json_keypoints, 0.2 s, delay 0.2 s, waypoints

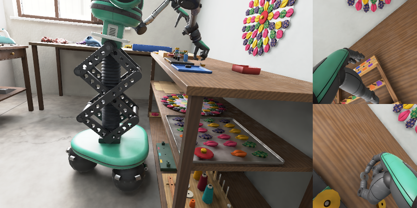R 526 36 822, 0 0 -100, 95 32 1, 9, tips 17 31 106, 18 65 108, 6 45 63, -10 42 57, -22 42 51. L 468 392 1051, 0 0 -100, -100 0 0, 96, tips 15 12 123, 21 -106 124, 4 -106 125, -13 -107 122, -28 -104 102. Base. Camera 119 -1169 916, 12 94 -31, 99 -10 9
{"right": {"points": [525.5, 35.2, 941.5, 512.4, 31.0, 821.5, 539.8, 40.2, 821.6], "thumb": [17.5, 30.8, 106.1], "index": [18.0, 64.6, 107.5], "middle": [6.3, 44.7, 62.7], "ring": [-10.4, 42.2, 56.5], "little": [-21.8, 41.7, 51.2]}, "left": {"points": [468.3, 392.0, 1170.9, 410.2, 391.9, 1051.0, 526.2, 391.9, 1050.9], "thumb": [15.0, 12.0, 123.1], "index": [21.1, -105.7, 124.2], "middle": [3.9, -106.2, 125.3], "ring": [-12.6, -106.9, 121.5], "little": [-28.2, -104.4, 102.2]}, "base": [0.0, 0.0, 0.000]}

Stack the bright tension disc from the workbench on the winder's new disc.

{"right": {"points": [522.6, 35.2, 975.4, 513.7, 32.0, 855.4, 532.7, 38.3, 855.5], "thumb": [18.2, 40.5, 101.6], "index": [18.7, 55.8, 103.5], "middle": [6.3, 44.8, 62.7], "ring": [-10.6, 42.4, 56.4], "little": [-21.3, 41.7, 51.0]}, "left": {"points": [468.4, 391.8, 1171.0, 410.3, 391.8, 1051.0, 526.3, 391.8, 1050.9]}, "base": [-0.2, -0.3, 0.000]}
